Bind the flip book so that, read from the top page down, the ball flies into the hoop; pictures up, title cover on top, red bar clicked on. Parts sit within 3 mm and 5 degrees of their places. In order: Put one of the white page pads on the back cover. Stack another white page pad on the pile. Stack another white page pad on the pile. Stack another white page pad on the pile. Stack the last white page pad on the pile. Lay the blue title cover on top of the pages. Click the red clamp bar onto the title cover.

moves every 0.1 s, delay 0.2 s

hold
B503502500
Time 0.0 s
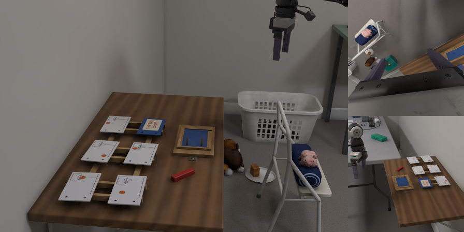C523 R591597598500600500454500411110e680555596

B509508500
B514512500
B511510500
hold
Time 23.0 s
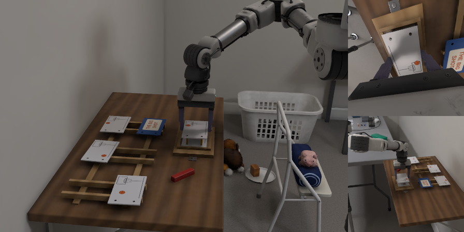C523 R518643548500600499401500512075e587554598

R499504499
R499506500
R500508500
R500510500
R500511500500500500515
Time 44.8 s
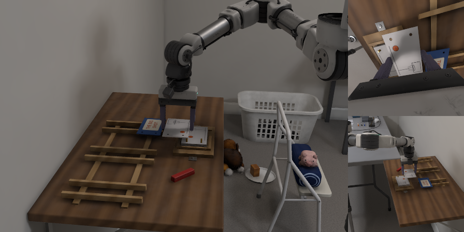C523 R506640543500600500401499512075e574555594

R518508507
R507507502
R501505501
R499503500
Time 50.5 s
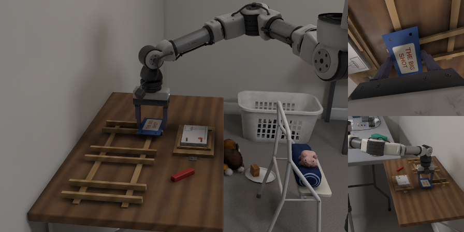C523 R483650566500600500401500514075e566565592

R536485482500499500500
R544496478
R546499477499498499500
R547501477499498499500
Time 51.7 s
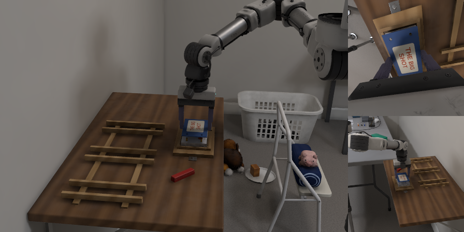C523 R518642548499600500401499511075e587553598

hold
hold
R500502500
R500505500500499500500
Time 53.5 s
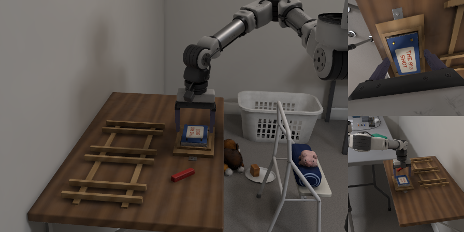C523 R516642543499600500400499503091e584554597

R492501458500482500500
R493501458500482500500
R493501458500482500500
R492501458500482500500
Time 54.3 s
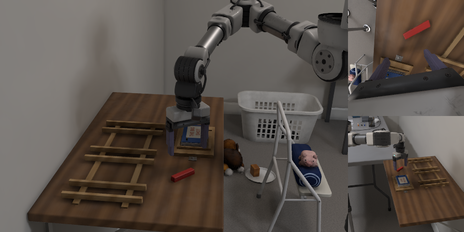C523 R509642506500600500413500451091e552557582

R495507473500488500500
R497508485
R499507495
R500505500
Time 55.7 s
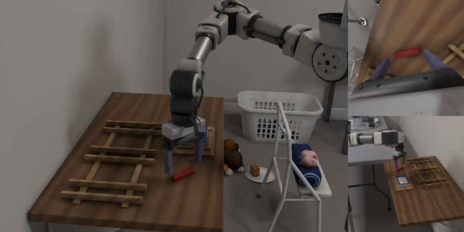C523 R507647495500600500423500436091e542561574

R500508500
hold
hold
R500500500500500500465
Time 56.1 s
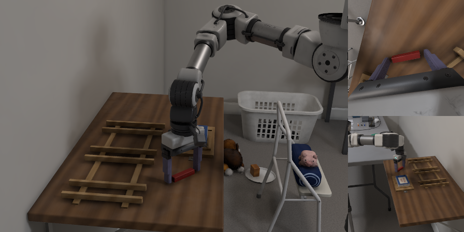C523 R507653495500600499423499436091e541564574

hold
hold
hold
hold
hold
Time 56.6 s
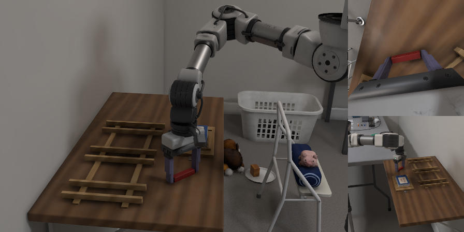C523 R507653495500600499423499436072e541564574

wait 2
R500481500
R501463503500501500500
R504459514501507500500
R506469525501514500500
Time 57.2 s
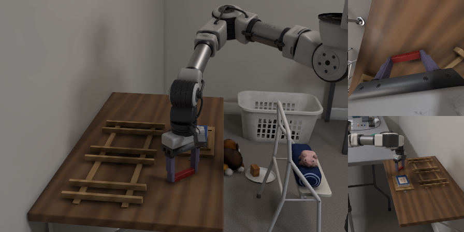C523 R507651495500600499423499436072e542563574

R507482532500519500500
R508492535500520500500
R508497536500520499500
R507497536500520499500e531499521
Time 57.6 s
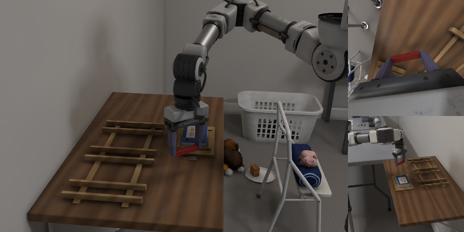C523 R509637503499600500414499450072e551554580

R507497536500520500500e532498519
R508497535500519500500
R508497535501519500500
R508497534501519500500
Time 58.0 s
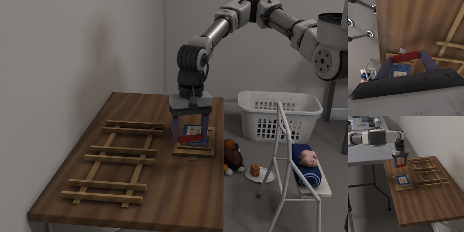C523 R512636518500600499403499477072e564553589

R507501530500517500500
R505504524500514500500
R503506514500508500500
R501506505
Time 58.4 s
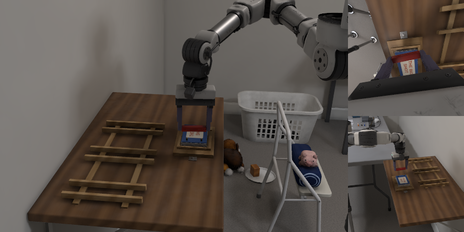C523 R516636533499600500400499505072e579551595

R500505500
R499504500
hold
R500501500
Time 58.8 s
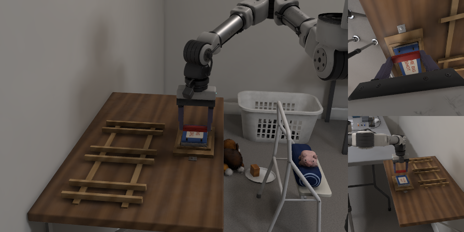C523 R516638536499600500400499510072e580552595

hold
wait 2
R500506498500501500500
R499511497
R499512497
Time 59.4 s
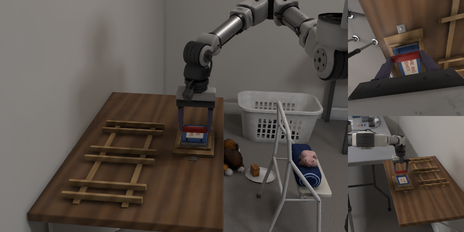C523 R516638536499600500400499510072e580552595

R499508499
R500506500
R500505500
R500504500
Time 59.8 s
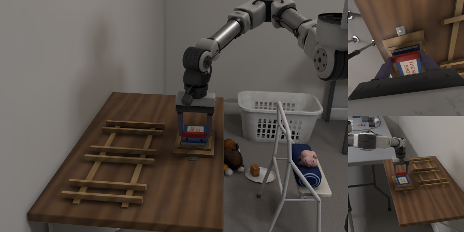C523 R516642535499600500401499511072e577554595

R500503500
R500503500
hold
hold
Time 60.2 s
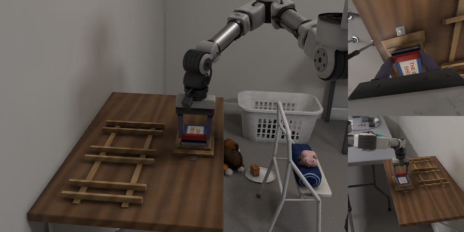C523 R516644535499600500401499511072e577555595

R500502500
R500505500
R500506500
R500508500
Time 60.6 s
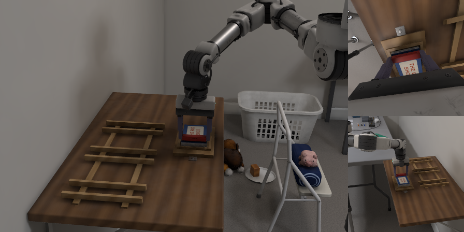C523 R516645535499600500401499511072e577555595

R500510500
R500511500
R500512500
R500513500
R500512500
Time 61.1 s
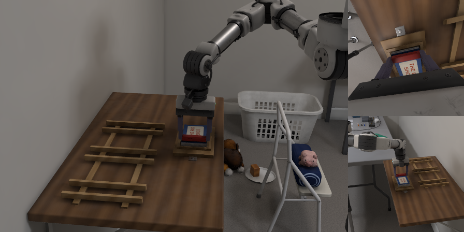C523 R516645535499600500401499511072e577556595

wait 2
R500509500
R500505500
R500503500
R500500500
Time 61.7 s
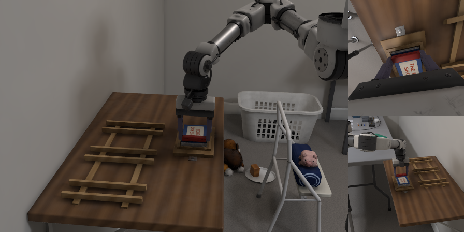C523 R516645535499600500401499511072e577556595

R500499500
R500498500
hold
R500498500
hold
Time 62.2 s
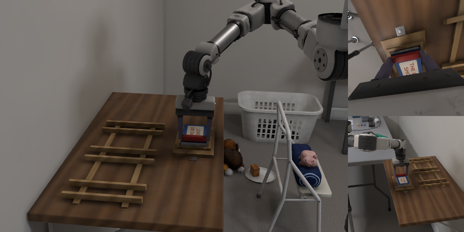C523 R516645535499600500401499511072e577555595

hold
hold
R500501500
R500502500500500500519
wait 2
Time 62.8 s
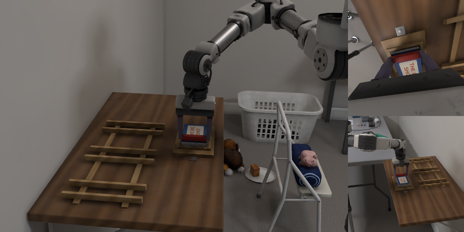C523 R516645535499600500401499511072e577556595

hold
hold
hold
R500498500
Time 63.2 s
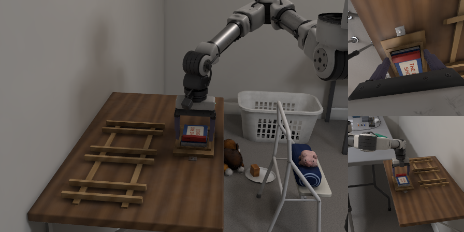C523 R516645535499600500401499511091e577556595

R500490500
R500480500
R500467500
R500458500
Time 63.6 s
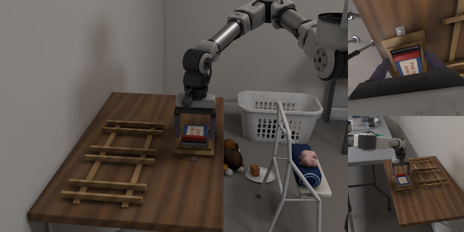C523 R516642535499600500401499511091e577555595

R501457499
R500461499e508491499
R500472500e505503502
R500483500e502508503
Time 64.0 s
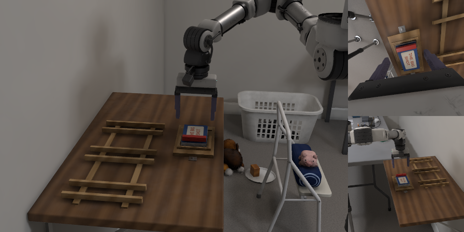C523 R516626535499600500401499511091e582547594

R500493500e501505502
Re499502500
hold
hold
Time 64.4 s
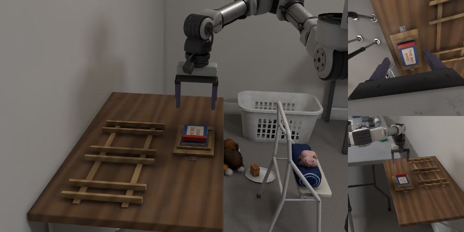C523 R516619535499600499401499511091e583548595

hold
hold
hold
hold
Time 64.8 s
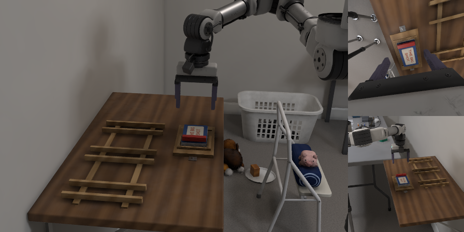C523 R516619535499600500401499511091e583548595

hold
hold
hold
hold
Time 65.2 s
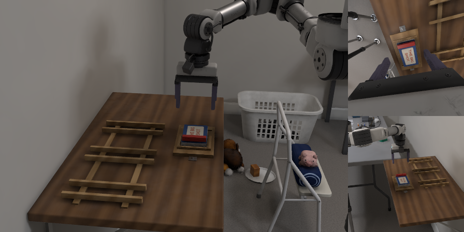C523 R516619535499600500401499511091e583548595

done
